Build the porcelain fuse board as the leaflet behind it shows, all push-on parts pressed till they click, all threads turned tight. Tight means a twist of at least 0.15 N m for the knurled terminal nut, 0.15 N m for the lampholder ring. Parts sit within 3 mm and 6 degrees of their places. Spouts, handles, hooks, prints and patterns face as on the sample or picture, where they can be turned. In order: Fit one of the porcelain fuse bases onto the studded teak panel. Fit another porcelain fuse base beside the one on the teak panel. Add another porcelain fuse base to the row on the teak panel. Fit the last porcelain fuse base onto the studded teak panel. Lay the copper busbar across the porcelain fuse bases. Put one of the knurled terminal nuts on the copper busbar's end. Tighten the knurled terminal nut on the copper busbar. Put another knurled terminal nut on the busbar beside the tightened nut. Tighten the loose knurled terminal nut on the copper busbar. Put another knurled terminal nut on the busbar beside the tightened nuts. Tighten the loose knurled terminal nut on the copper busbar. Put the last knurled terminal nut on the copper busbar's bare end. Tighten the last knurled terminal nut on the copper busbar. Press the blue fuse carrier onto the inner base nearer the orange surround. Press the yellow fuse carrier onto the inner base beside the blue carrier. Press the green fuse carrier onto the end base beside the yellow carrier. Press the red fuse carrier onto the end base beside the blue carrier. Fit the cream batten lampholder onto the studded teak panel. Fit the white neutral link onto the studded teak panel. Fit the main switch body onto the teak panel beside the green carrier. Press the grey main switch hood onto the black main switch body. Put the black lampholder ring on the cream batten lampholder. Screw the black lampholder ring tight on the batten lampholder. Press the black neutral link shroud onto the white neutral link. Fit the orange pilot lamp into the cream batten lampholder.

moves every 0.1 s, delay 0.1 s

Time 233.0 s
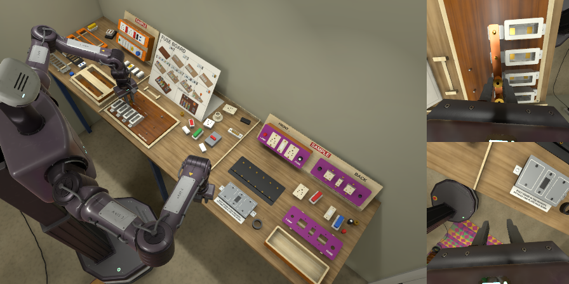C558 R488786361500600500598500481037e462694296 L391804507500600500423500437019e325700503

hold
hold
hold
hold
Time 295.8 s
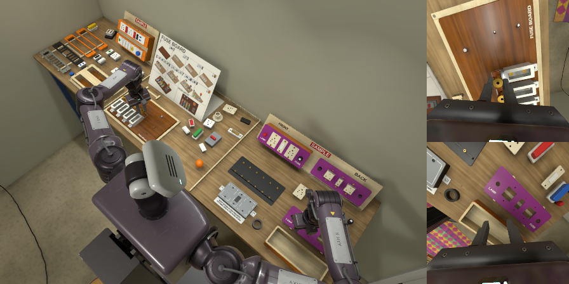C558 R586786332500600500600500507037e579695262 L409802490500600499413499451020e388707424

hold
L500500499
L500497498
L500497499
hold
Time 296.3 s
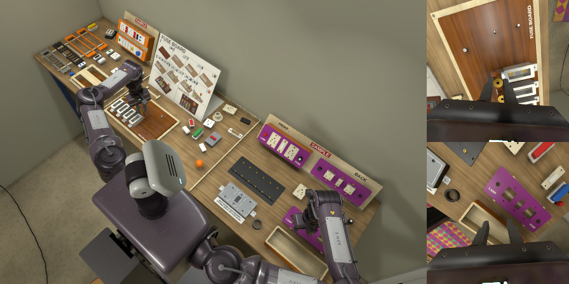C558 R586786332500600500600500507037e579696262 L409802490499600499413499451020e388707424

L500501498
L500503498
L500502499
hold
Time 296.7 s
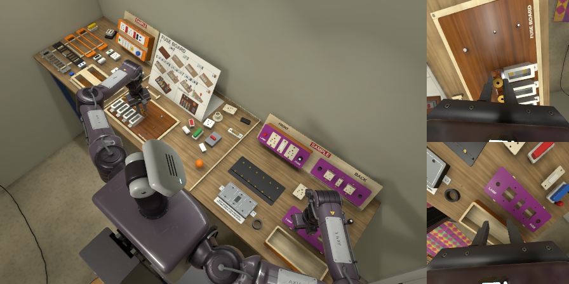C558 R586786332500600500600500507037e579695262 L409802490499600499413499451020e388707424

hold
L500500499
L500497498
L500496499
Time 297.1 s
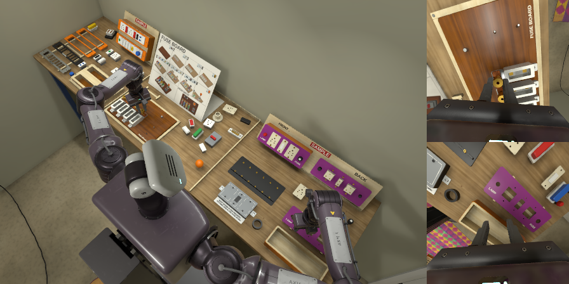C558 R586786332500600500600500507037e579695262 L409802490499600499413499451020e388707424

L500497499
L500501498
L500504498
L500503499
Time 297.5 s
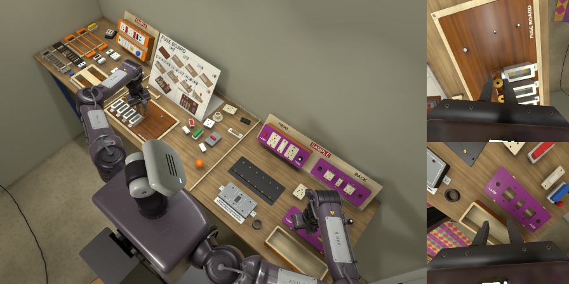C558 R586786332500600500600500507037e579695262 L409803490500600499413499451020e388707424

hold
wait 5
L499499498
hold
hold
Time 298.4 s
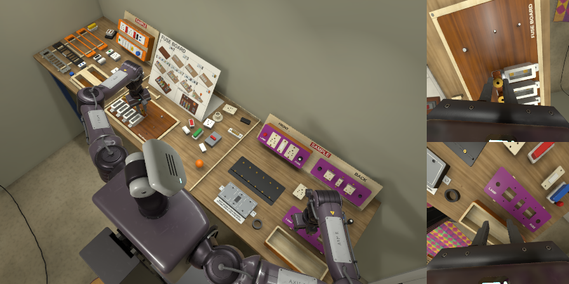C558 R586786332500600500600500507037e579695262 L409803490500600499413499451020e388707424

L499501498500507500500
L499503498500518500500
L499502498500533500500
L499501498500547500500
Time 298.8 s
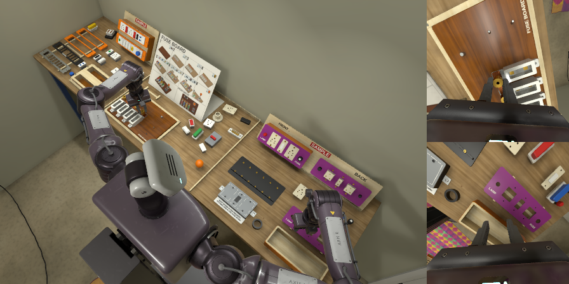C558 R586786332500600500600500507037e579695262 L409804490500600499405500469020e388708424

L499501498500553500500e504496501
L499501498500554501500
L498501498500554501500
L498501498500555500500
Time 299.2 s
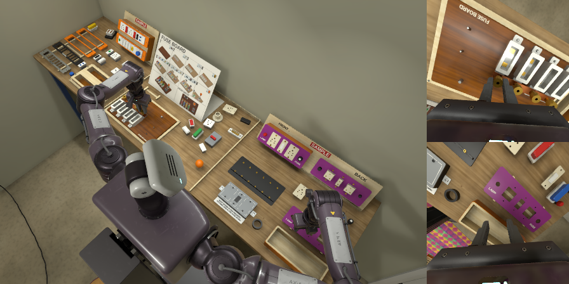C558 R586786332500600500600500507037e579695262 L409804490500600500416500554020e389706425

L498501498500555500500
L498501499500554501500e505495502
Re501499503 L498501499501554501500
L498500499501555500500e502495502
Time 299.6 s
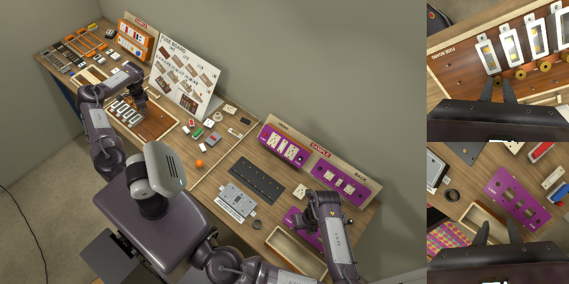C558 R586786332500600500600500507037e579696261 L409804490500600500481500598020e389703425

L498500499500555500500
L498500499500555500500
L498500500501554500500e502502500
L498500500501554500500
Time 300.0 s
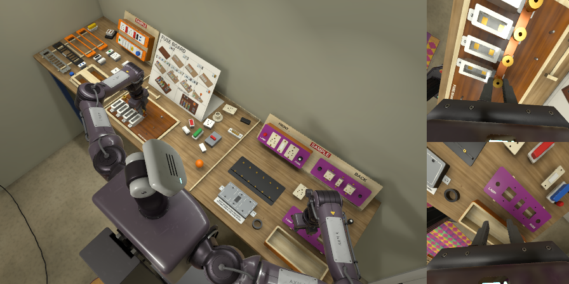C558 R586786332500600500600500507037e579695262 L409804490500600500559500581019e389703425

L498500500501555500500
L498500500501555500500e502501501
L498500500501554500500
L498500500501554500500e502502501
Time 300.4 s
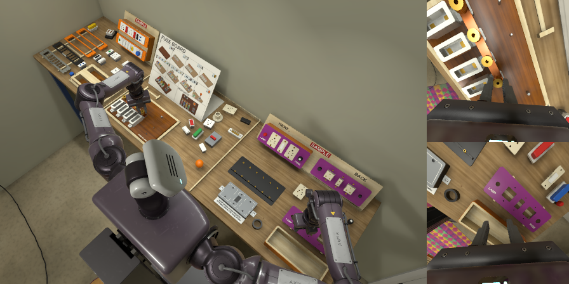C558 R586786332500600500600500507037e579696262 L409804490500600500599500512019e389703425

L499500500501555500500
L499500500500554500500
L499500500500554500500e505502503
L499500500500555500500
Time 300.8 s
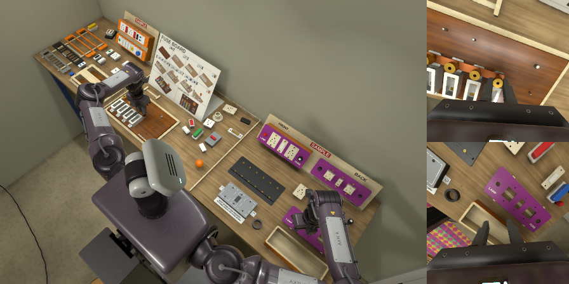C558 R586786332500600500600500507037e579695262 L409804490500600499577499436019e389703425

L499500500500555500500
L499500500500554500500
L499500500500554500500
L499500499500551499510
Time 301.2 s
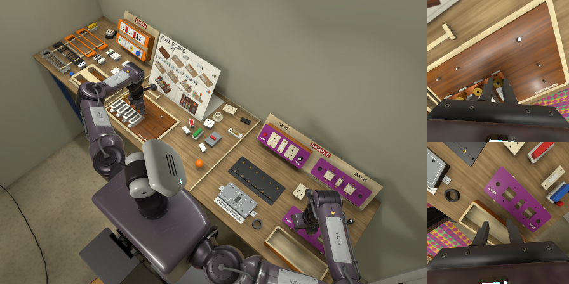C558 R586786332500600500600500507037e579695262 L409804490500600499506499400019e390702425

L499500499500532500509
L499500499500511500500
L499500499500502500500
hold
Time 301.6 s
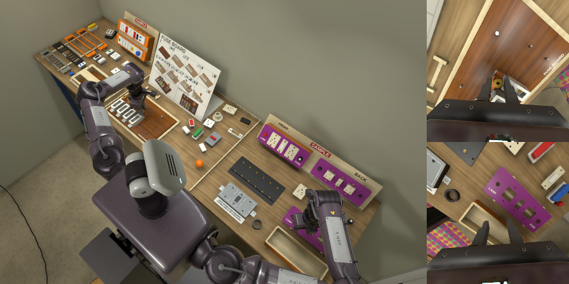C558 R586786332500600500600500507037e579695262 L408804490500600499477499403029e390701426

hold
hold
hold
L501498499500475500500
L501499499500450500500
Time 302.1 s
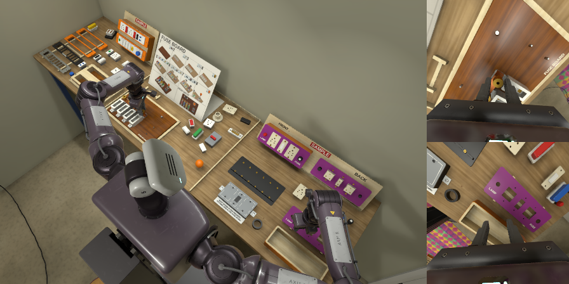C558 R586786332500600500600500507037e579695262 L409804490500600499481499402028e390701426

L499500498500441500500
L499499498500441500500
L500498499501441500500
L501499499500441500500
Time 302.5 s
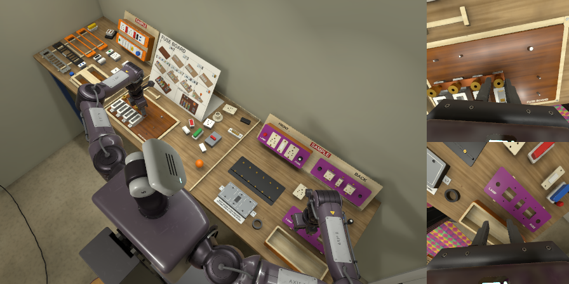C558 R586786332500600500600500507037e579695262 L409804490501600500572499431028e389704425

L500499498500440500500
L500499499500441500500
L499499499500441500500
L500499499500441500500
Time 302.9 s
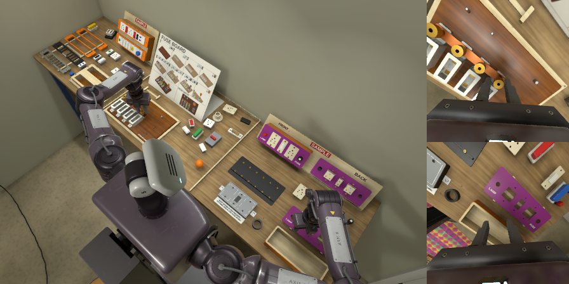C558 R586786332500600500600500507037e579695262 L409804490501600500599499513028e388706424

L500499498500440500500
L500499498500440500500
L500499498500441500500
L500499499500441500500e504500502
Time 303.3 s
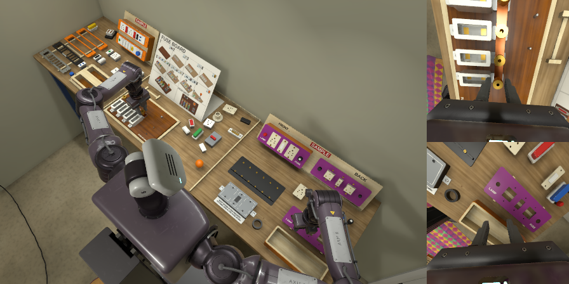C558 R586786332500600500600500507037e579695262 L409804490500600501551499586028e387708424

L500499499500441500500
L501498499500441500500
L499499498499441500500
L500499498500441500500
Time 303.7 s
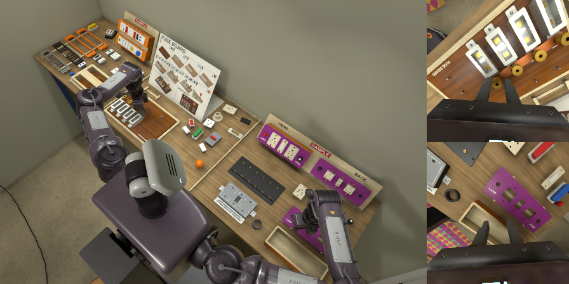C558 R586786332500600500600500507037e579695262 L408804490500600500465500594028e387709424

L500499498500440500500
L500499498500440500500
L500499498500441500500
L500499499500441500472
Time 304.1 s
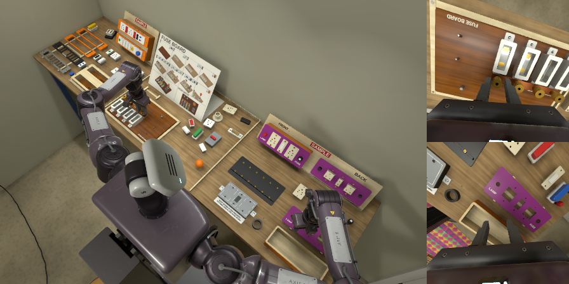C558 R586786332500600500600500507037e579695262 L409804490499600500405499531028e387711423

L500499498500441500500
L500499498500444500500e504501503
L500499499500465500500
L499498499500488500500
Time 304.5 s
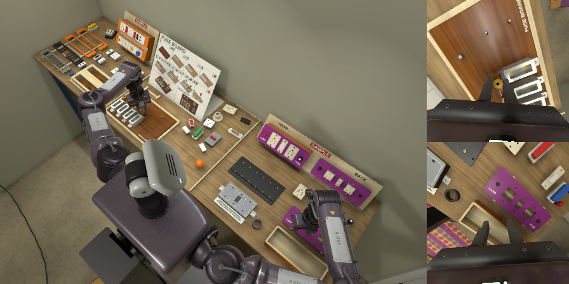C558 R586786332500600500600500507037e579696262 L409804490500600499409499459021e388712424

hold
hold
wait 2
L499498499500523500500
L499498499500546500500
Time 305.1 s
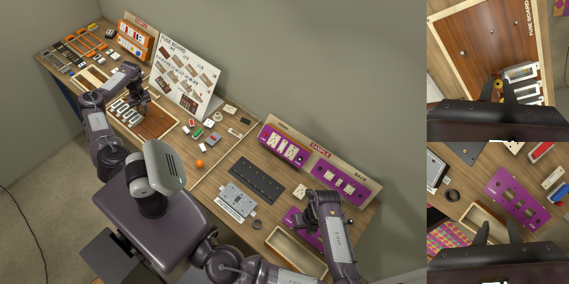C558 R586786332500600500600500507037e579696262 L409804490500600499408499461021e388712424

L499498499501555500500
L499498499501555500500
L499498499500555500500
L499498499500555500500
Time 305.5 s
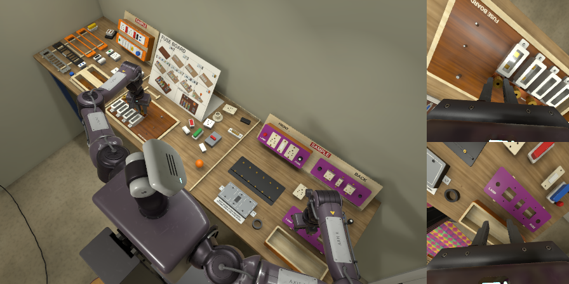C558 R586786332500600500600500507037e579696262 L409804490500600500408500539021e388711424

L498498499500555500500
L498498499500555500500
L498498499500555500500e504494503
L498498499500555500500
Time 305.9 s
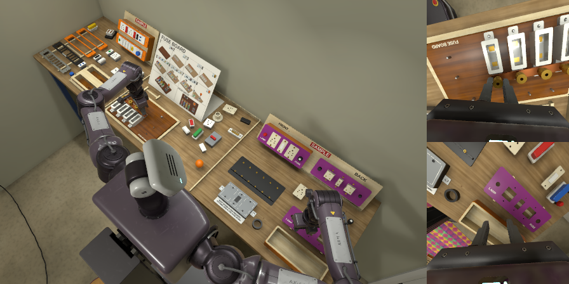C558 R586786332500600500600500507037e579695261 L409805490500600500466500594021e387709424

L498498499500555500500
L498498500501555500500
L498498500501555500500
L498498500501555500500
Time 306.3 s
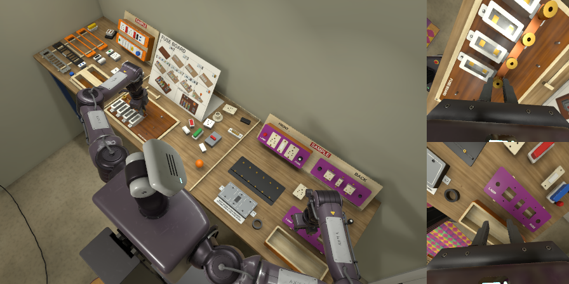C558 R586786332500600500600500507037e579695262 L409805490500600500545500589021e387708424

L499498500501555500500
L499498500501555500500
L499498500501555500500
L499498500501555500500e504494503
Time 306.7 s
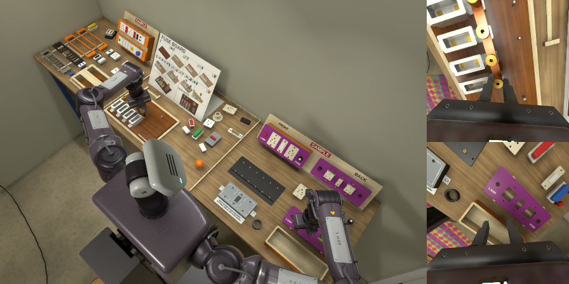C558 R586786332500600500600500507037e579695262 L409805490500600500596500528021e388707424

L499498500501555500500
L499498500500555500500
L499498500500555500500
L499498500501555499500
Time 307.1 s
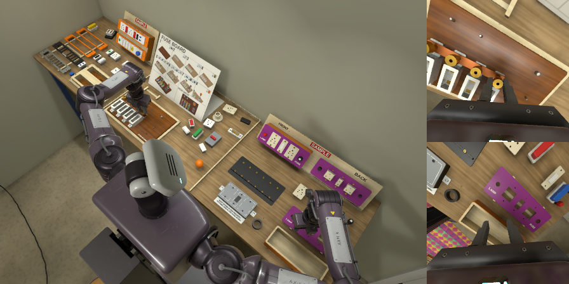C558 R586786332500600500600500507037e579695262 L409805490500600499586500450021e389705425

L499498500500555499500
L499498499500555500500
L499498499500556500500
L499498499500552500510e506493504
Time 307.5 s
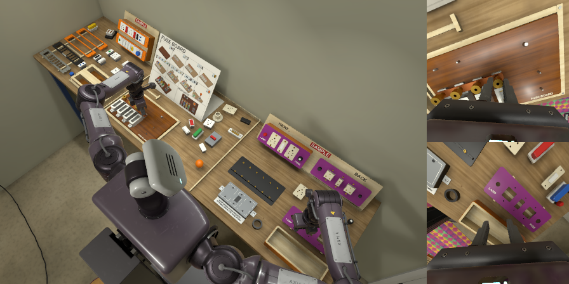C558 R586786332500600500600500507037e579695262 L409805490500600499522499403021e389704425

L499498499500532500508
hold
L499498499500502500500
hold
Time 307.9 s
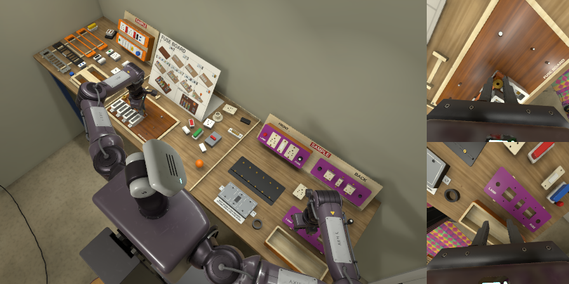C558 R586786332500600500600500507037e579696262 L409805490500600499484499401023e390702425

hold
hold
hold
hold
L500498499500475500500
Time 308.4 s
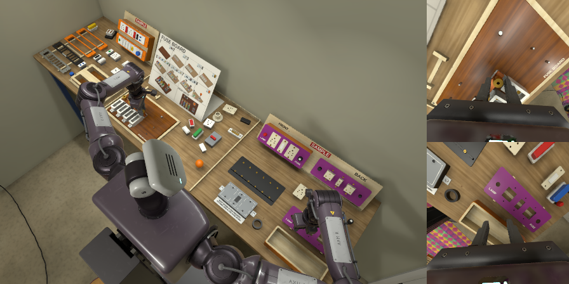C558 R586786332500600500600500507037e579696262 L409804490500600499483499401029e390702425

L500498499500450500500
L500499498500441500500
L500499498501441500500
L500499498500441500500
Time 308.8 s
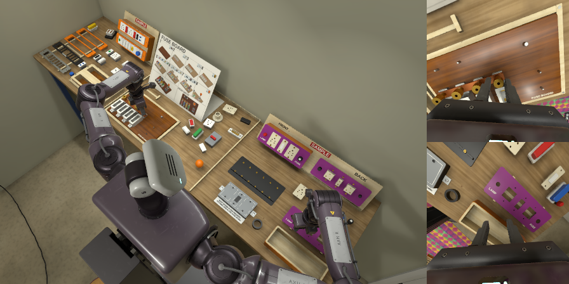C558 R586786332500600500600500507037e579696262 L409804490501600500560499420029e389704425

L500499499500441500500
L500499499500441500500
L499499499500440500500
L500499499500440500500e503500501
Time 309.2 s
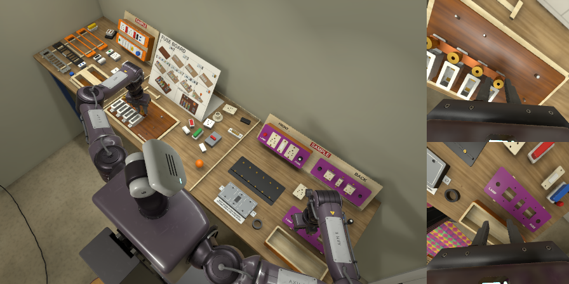C558 R586786332500600500600500507037e579696262 L409804490501600500600499498029e388707424

L500499498500441500500
L501498499500441500500
L499499498500441501500
L500499498500441500500
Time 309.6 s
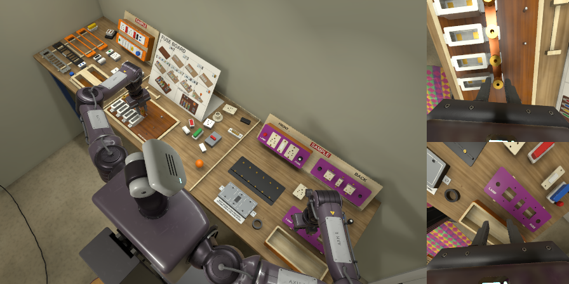C558 R586786332500600500600500507037e579695262 L409804490500600500564500576029e388707424

L500499498500441500500
L500499499500440500500
L500499499500441500500
L500499498500441500500
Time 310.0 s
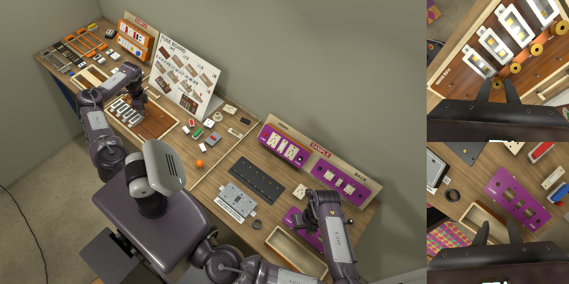C558 R586786332500600500600500507037e579695262 L409804490500600500481500598029e387709424

L500499498500440500500
L500499498500440500500e504502502
L500499499500441500500
L501498499500441500500
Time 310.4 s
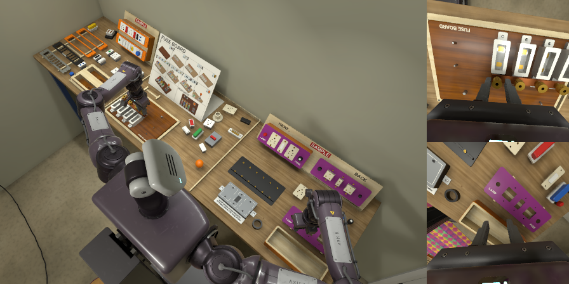C558 R586786332500600500600500507037e579696262 L409804490499600500411499546029e388711424

L500499498500441500471
L500499498500441500500
L499499498500445500500
L499499498500465500500
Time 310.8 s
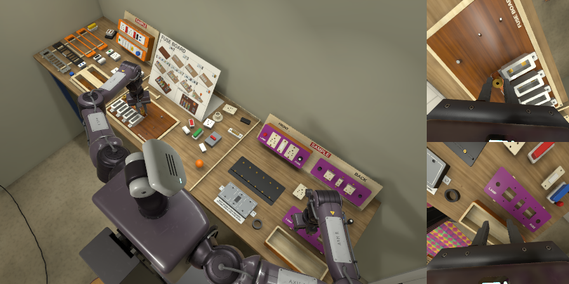C558 R586786332500600500600500507037e579696262 L409804490499600499408499462020e388713423

L499499498
L499499498500498500500
hold
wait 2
L499499498500523500500
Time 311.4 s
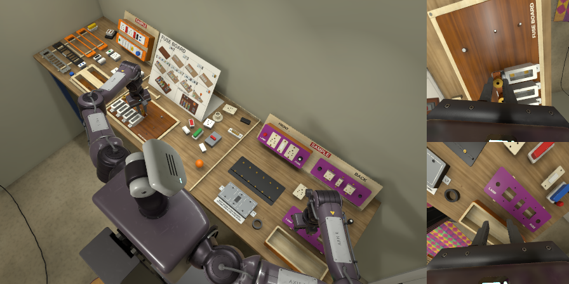C558 R586786332500600500600500507037e579696262 L409804490500600499413499451019e388713423

L499499498500547500500
L499499498500555500500e503494502
L499499498500555500500
L499499498500555500500
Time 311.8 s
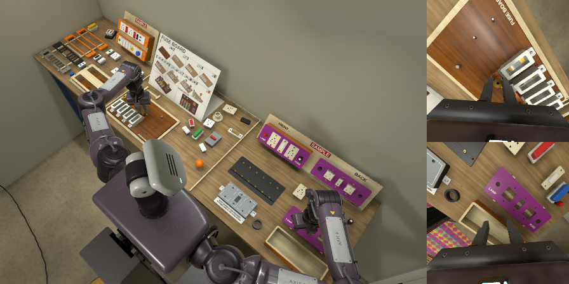C558 R586786332500600500600500507037e579696261 L409804490499600500401499514019e388711424

L499499499500555500500
L498499499500556500500
L498499499500556500500
L498499499500555500500
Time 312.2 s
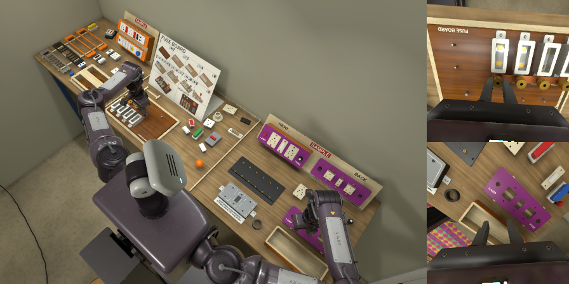C558 R586786332500600500600500507037e579696261 L409804490499600500443500582019e388710424

L498499499500555500500
L498499499500555500500
L498499499500555500500e504494502
L498499500500555500500
